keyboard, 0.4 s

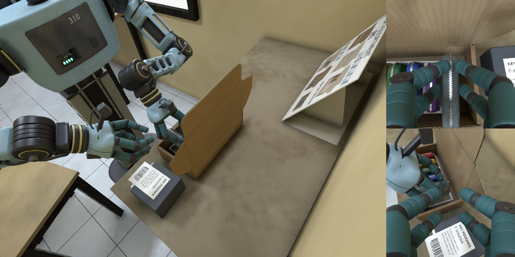R -192 415 310, 69 64 35, 48 -5 -87, 22, tips 19 -19 131, 19 19 131, -19 20 131, -19 -19 131. L -122 519 388, 42 82 -39, -68 0 -73, 3, tips 19 12 129, 19 -8 128, -19 -17 130, -19 18 131. Base. Camera 659, -12 78 62, 99 16 0

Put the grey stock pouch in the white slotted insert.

R> d13 f1 s20 k2 q3 j1 z2 L> x1
